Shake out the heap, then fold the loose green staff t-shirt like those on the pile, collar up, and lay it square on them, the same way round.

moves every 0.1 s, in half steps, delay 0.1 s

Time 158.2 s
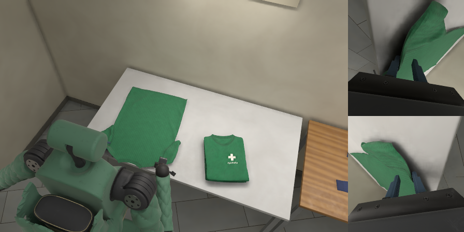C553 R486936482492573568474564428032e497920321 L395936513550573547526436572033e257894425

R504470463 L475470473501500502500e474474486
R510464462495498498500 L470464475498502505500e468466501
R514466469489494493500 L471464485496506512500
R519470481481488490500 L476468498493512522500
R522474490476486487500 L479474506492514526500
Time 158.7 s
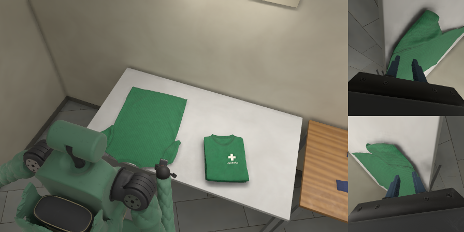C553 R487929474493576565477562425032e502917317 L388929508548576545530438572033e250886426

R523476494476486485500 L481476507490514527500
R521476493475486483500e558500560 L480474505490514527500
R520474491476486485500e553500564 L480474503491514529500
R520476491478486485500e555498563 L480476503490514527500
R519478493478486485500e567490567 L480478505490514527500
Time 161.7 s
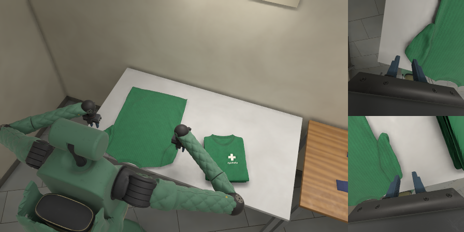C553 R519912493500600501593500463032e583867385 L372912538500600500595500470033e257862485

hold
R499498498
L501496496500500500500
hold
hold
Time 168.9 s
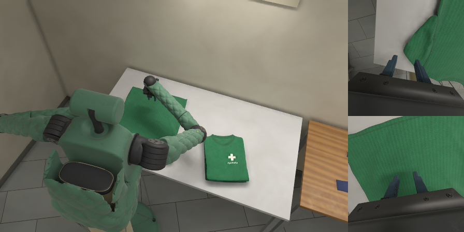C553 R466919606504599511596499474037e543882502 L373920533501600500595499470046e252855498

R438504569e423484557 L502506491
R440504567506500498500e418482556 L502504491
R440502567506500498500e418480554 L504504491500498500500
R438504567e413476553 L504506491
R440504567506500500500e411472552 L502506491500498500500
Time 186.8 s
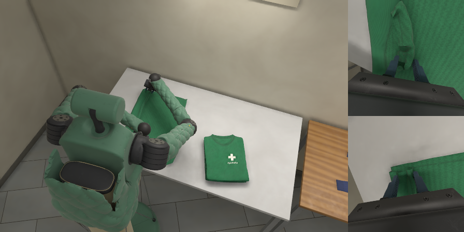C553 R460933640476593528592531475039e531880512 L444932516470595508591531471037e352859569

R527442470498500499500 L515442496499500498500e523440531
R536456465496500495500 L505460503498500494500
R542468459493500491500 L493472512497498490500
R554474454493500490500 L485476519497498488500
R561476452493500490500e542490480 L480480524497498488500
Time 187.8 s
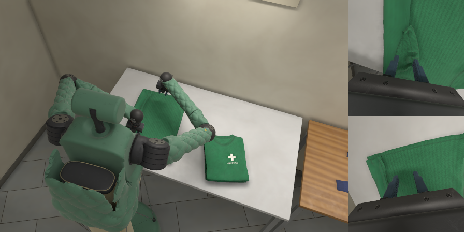C553 R489918617489597520595516473039e557874498 L439918527486599504595515472037e335844573

R576486437493500491500e549486461 L479490543497500490500e437490484
R573488436491500490500e547486462 L481490545497500490500e438500480
R566490438491500490500e542486463 L488492545497498490500
R561490437493500490500e539486462 L494492545499498490500
R551492438493500491500 L502494543499498490500
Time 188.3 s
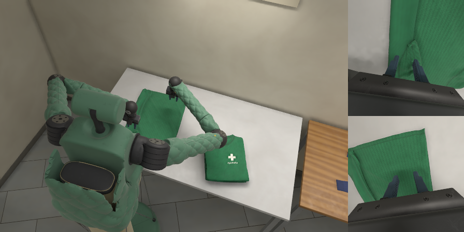C553 R509915600499599513596505473039e573870485 L435916540495600501596505473037e318841568

R542494436494500493500 L509496541500500492500
R535496432495502497500 L515494546501500496500
R529496427496502499500 L521494552503500497500
R526494422494502502500 L525494558504500499500
R524494414494502502500 L527496565504500499500
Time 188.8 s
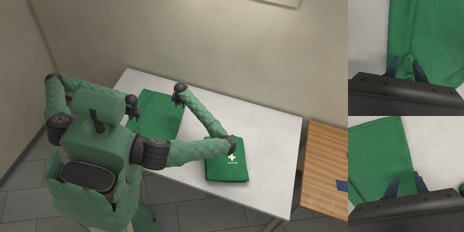C553 R519914582502600509596500472039e584867471 L438915554500600502596500473037e315838568

R520496409496504501500e530496437 L530496570506500498500
R515496406496504501500e528496436 L531494574506500498500
R510496402494502502500e528492436 L534494578506500498500
R506496403494502502500 L534496578
R503496408496504501500 L533496574504500499500
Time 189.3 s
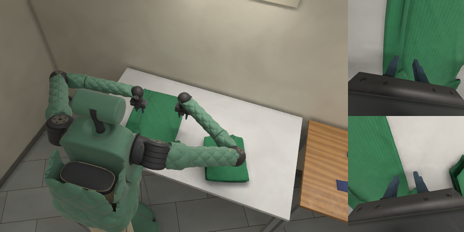C553 R525913553501600504595500469039e596862447 L449914576501600506596500473037e324836572

R498496411496504501500 L533496574506500498500
R493496415494502502500 L535496571505500496500
R489496422494502502500 L533496566505500496500
R481498426 L531496560506500498500
R477498432498502501500 L532498555
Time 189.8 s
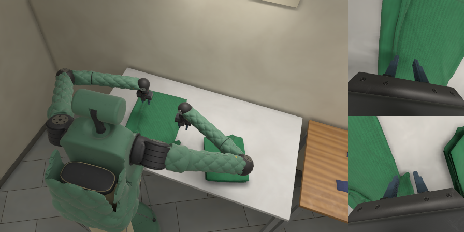C553 R523913531500600501594500467039e602857433 L458914596503599510596500473037e333834575

R478498438 L538498547504500499500
R477500440498502501500 L544500546
R477504440 L551502540504500499500
R476504442500502500500 L558502538506500498500
R476504442 L564502534
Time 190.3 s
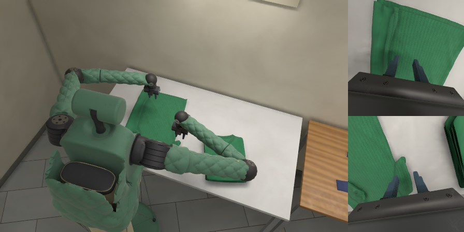C553 R518914516500600500594500465039e604855425 L470915607503599512596500473037e344835578

R476506444500502500500 L566504529504500499500
R476508444 L574506527506500498500
R477510446 L579506523
R477510446500502500500 L585506522503500497500
R475510447 L588508519503498497500
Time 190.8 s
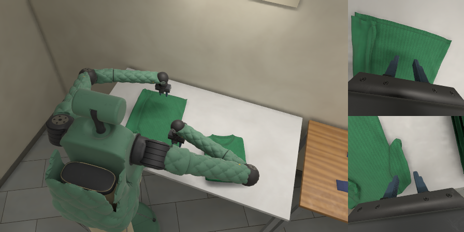C553 R511917500500600500593500463039e605854416 L494918616504599515596500473037e370837578

R473512449 L592510516506500498500
R474512451500502500500 L594510511506500498500
R474514451 L598510508
R474514453 L597510506504500499500
R477512461500502500500 L588508504506500498500
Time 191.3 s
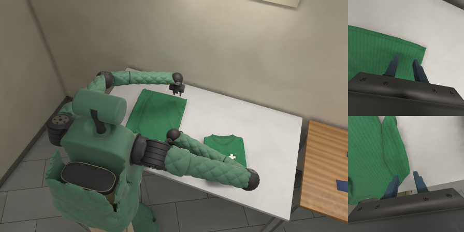C553 R506921488500600501593500462039e604855412 L518921619505598518596500474037e393838575

R482510472 L565506501
R487504483 L537502500
R492500492
L499498498
L496498499
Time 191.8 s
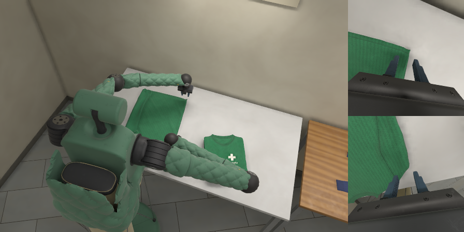C553 R503923483500600501592501461039e603857410 L530923620505598520596500474037e410839570

hold
hold
hold
R496498499 L495494497
hold
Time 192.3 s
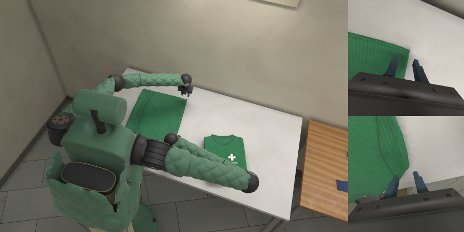C553 R503923483500600500592501461039e603856409 L531923620505598520596500473037e410839570

hold
hold
hold
R500510500 L499510498
R501524504 L500524500
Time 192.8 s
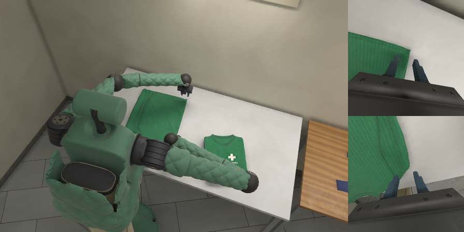C553 R502924483500600500592501461039e603857410 L530924620505598520596500474037e410839569

R502536508499498498500 L500538500
R505544511 L500546500
R505548511500498500500 L502548499499498498500
R505548511 L502548499
R502538508 L500538500
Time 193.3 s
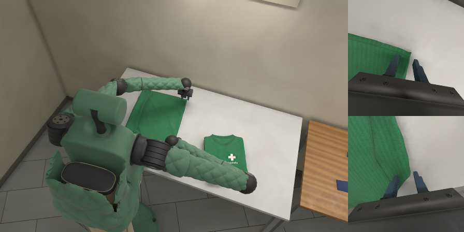C553 R504937486500600500593500463039e601861410 L531937621505598520597500474037e414846565

R501522504 L498522501
R498510501 L498508499
L497500497
hold
hold
hold
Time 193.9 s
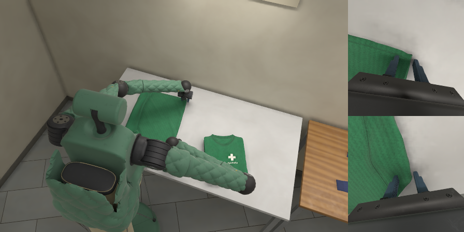C553 R505940487500600500593500463039e600862410 L531940621506598520597500474037e416847564

hold
R498498501
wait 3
L498498499
R498500499 L498500499
R498502499 L498502499
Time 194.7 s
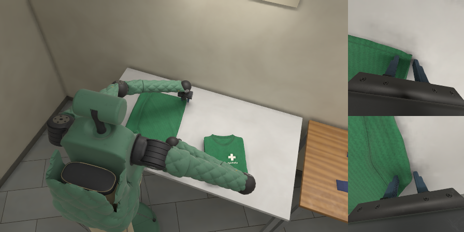C553 R505940487500600500593500463039e600862410 L531941621506598520597500474037e416848564

R498502499 L498502499
R498502499 L498500499
R498502499 L498500499
R498502499 L498502499
R498502499 L498502499
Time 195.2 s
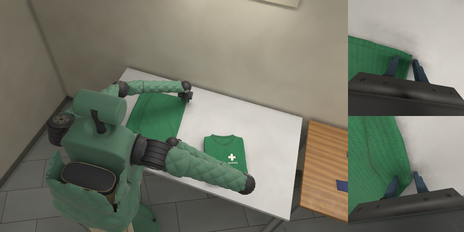C553 R505942487500600500593500463039e600863410 L532942621505598520597500474038e416848563

R498502499
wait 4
R498500499
R498502499
hold
R499502498
hold
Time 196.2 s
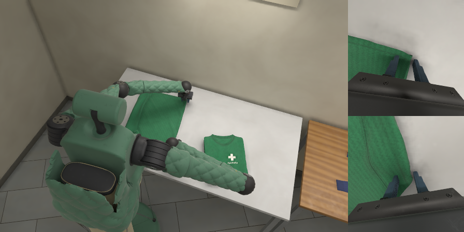C553 R504942487500600500593500463039e600863410 L532942621505598520597500474038e417848563

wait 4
R498502499498500499497 L496502499501500498497
R496502499 L494502500
R494502500499500498497 L492502500
R492502500499500498497 L492502500500500500497
R492502500500500500497 L492502500
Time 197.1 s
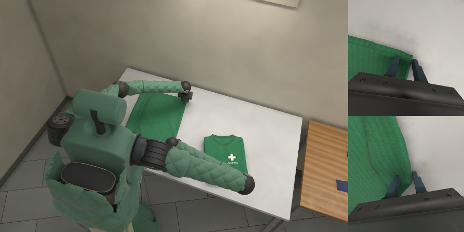C553 R504942487500600500593500463034e600864410 L531942621506598520597500474034e416848563

R492502500500500500497 L492502500499500498497
R494504500499500498497 L490500501
R492502500499500498497 L490502501500500500497
R492502500500500500497 L492502500
R492504500498498501497 L491502498500500500497
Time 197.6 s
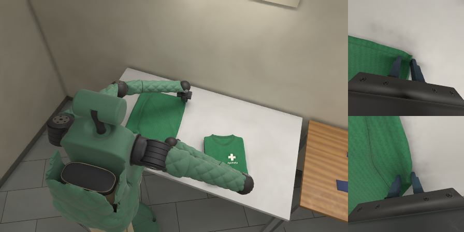C553 R503942488500600500593500463026e599865411 L530942622505598520597500474025e415848564

R494502500498498501497
R496502499499500498497 L496502499499500498497
R498502499499500498497
R498502499500500500500 L498502499500500500497
R499502498500500500497
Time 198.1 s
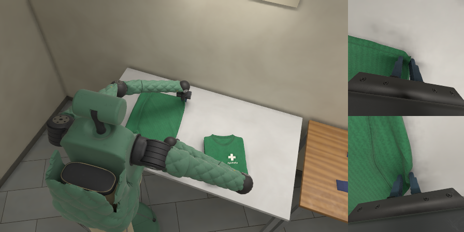C553 R502942488500600500593500463018e598866412 L529942622506598520597500475016e414848564

L497502497500500500497
R498502499499500498497
L498502499501500498497
R498502499500500500497
L497502497500500500497
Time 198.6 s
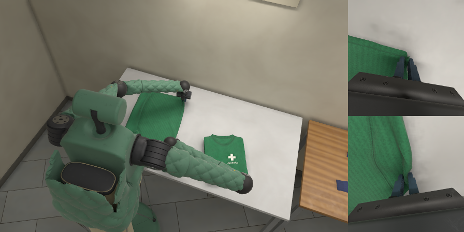C553 R502942488500600500593500463013e598866412 L529942622505598520597500475011e414848564

R499502498500500500497
L499502496500500500497
R499502498499500498497
L498502499499500498500
hold
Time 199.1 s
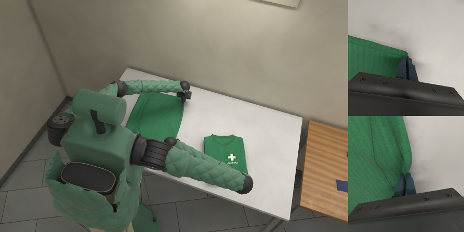C553 R502942488500600500593500464004e598866412 L529942622505598521597500475004e414848564

hold
L497502497500500500507
R499502498498502501507
hold
R498502499500500500500
hold
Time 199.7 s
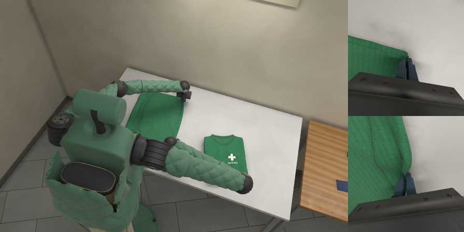C553 R502942488500600500593500463005e598866412 L529942622505598520597500475004e414848564

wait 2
R498502499499500498490 L498502499500500500490
hold
R499502498500500500500
R498500499
R496492499 L495494497499500498500
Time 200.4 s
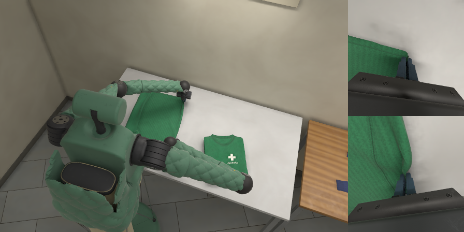C553 R502942488500600500593500463004e598866412 L529942622505598520597500475004e414848564

R492480500499500498500 L491486498
R485468500 L490480501499500498500
R482464501499500496500 L488474501499500498500
R480460502 L485470500499500496500
R478460504499500496500 L484470500499500496500
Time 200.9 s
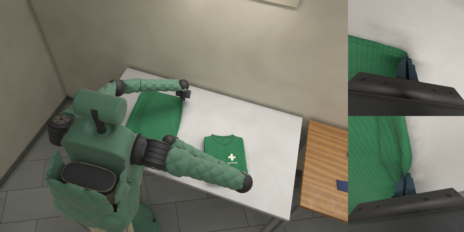C553 R499936489502600499593498463004e598868416 L527938622507598520597498475004e409846567

R474458505499500496500 L480470503499500496500
R471458506498500494500 L480470503498500494500
R467460507498500494500 L476472505498500494500
R461462509498500492500 L473472506498500494500
R457464510498500492500 L469474507498500492500
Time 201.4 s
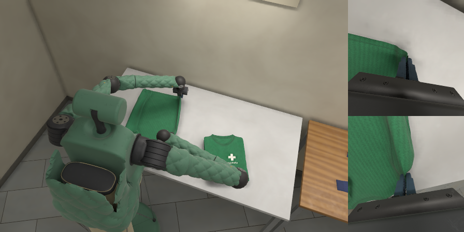C553 R493926491505600498593494463004e594873423 L523932624511598519597494475004e401844571

R453468511498500492500e471528573 L467478507498500492500
R451474512498500492500e476508592 L465482508498500492500
R447478513497500490500e477496610 L465484508497500490500
R446486513497500490500e474490615 L463488508497500490500
R446492513495500491500e470486614 L460494507497500490500
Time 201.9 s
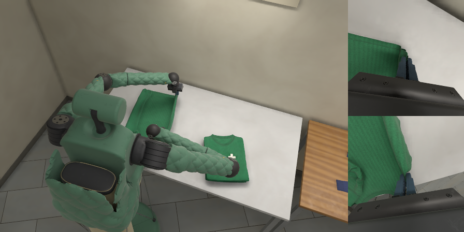C553 R479918495514599496592486463004e584879452 L513926626519597517596486475004e385843575

R447500513495500491500e467488603 L462498506497500490500
R449506512497500490500e461492592 L465502508497500490500
R449514510498500492500e459494584 L464506506497500490500
R453520509498500492500e462490577 L466510505500500492500
R455524509498500492500e463486575 L469514507500500492500
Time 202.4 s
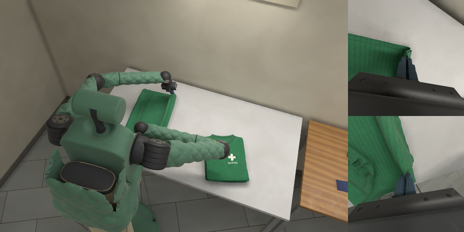C553 R466920498521597494591478464004e575877473 L505927628526595514594478476003e375845575

R459528509498500494500e465482568 L473518506498500492500
R465532508498500494500e471480560 L474520505498500494500
R469532507e472478556 L478518504498500494500
R474530505499500496500e475474553 L482518501
R478530504499500496500e477472550 L484520500499500496500
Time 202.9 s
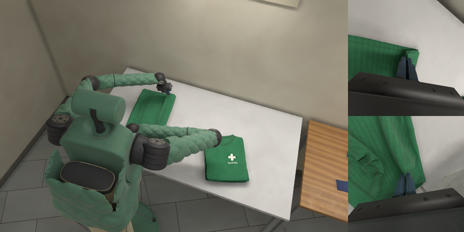C553 R456929501527596492589472464004e564872494 L497934631532594513593471476003e366850574

R482530503e480470547 L488516501
R484528502499500498500e481470545 L488516501499500496500
R488522501e484476533 L492512500
R490520501499500498500e488482524 L494510500
R495512497e493490512 L497506497
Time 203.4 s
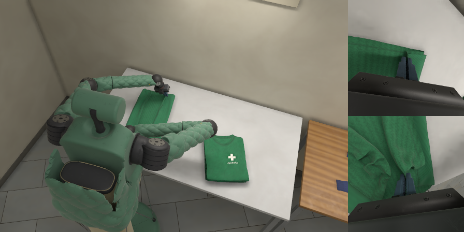C553 R452937502530595492588469465004e558867504 L494939632535593512592469476003e364853573

R498502499
hold
hold
R499498498
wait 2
R501498498
hold
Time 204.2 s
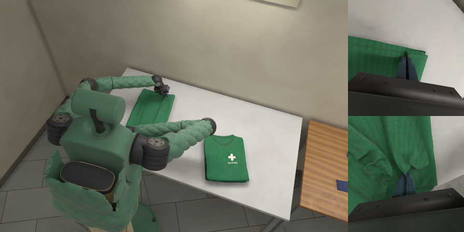C553 R451938502530595492588469465004e558866504 L494940631535593512592469476003e364853573

hold
hold
R498498499500500500529 L498496499500500500536
hold
hold
hold
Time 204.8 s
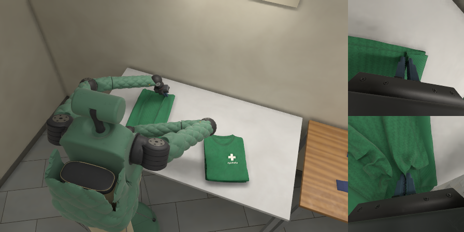C553 R451938502530595492588469465004e558866504 L494939631534593512592469476028e364853573

hold
hold
L499498498
hold
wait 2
R496488499e500482515 L496486495
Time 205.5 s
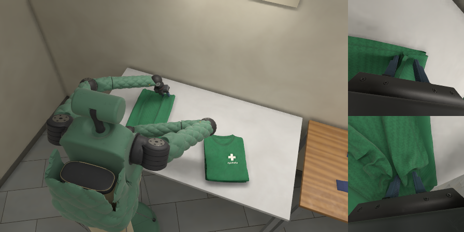C553 R451938502530595492588469465033e558866504 L494940631535593512592469476039e364853573

R490468501e492458538 L490466493
R482446503e488446547 L481446493
R478434504e482434555 L475436492
R480446502e485438550 L473444491498494501500
R487470499499500504500e496460524 L469464494496482501500
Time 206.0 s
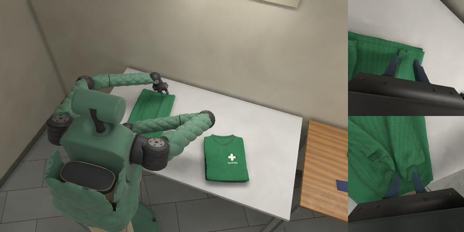C553 R448929503530595492588469465033e554856514 L491930630535593512592469476039e358848574

R493488498500498506500e511484501 L472480497495474504500
R495492497502498506500 L474484497493470504500
R495492497502498506500 L474486497491468505500
R495494495502498508500 L470488498491468505500
R495494495502498508500 L468488498493468504500
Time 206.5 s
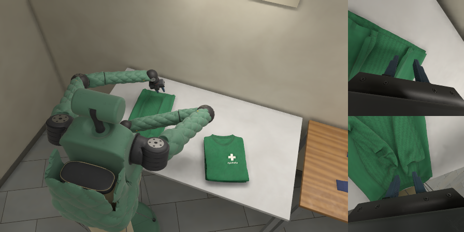C553 R446924503526596493590473466033e554851517 L483924630529595514596471501039e352845575

R495494495502498506500 L469488500493468504500
R495494495502498506500 L469488500493468504500
R495494495502498506500 L470490498493468504500
R494496493502496508500 L470490498491468505500
R494496493502496508500 L469490500491468505500
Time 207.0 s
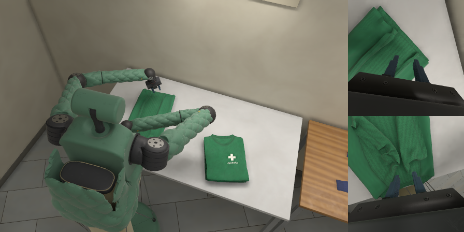C553 R444923503520598495592480467033e556851516 L474922630521597515592475531039e347844575

R496496493502498506500 L467492501493468504500
R494496493502498506500 L467494501493470504500
R494496493500498506500 L467492501493468504500
R496496493500498506500 L469492500493468504500
R496496493502498508500 L468494503493468504500
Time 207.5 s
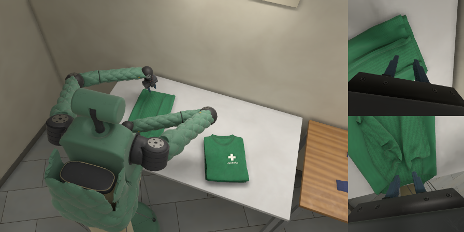C553 R443922501514599496594486469033e558851514 L466920631513598513579482559039e343844575

R496496493502498508500 L468494503493470504500
R495496491502498506500 L468494503491470505500
R495498491502498506500 L466494503491468505500
R493498491502498508500 L466496505493468504500
R495496491502498508500 L466496505493468504500
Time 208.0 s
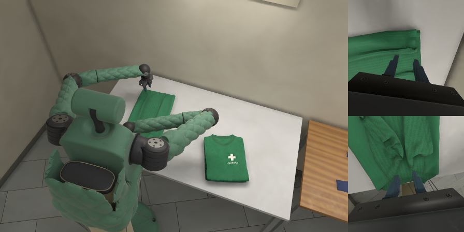C553 R442922500507600498595492471033e560852512 L456920632506600508558490581039e340844574

R495498491502498506500 L468494505493468504500
R495498491502498506500 L464496506493468504500
R495498491502498506500 L468498505493472504500
R498498492501498504500 L476498503495480504500
L488496501496488501500
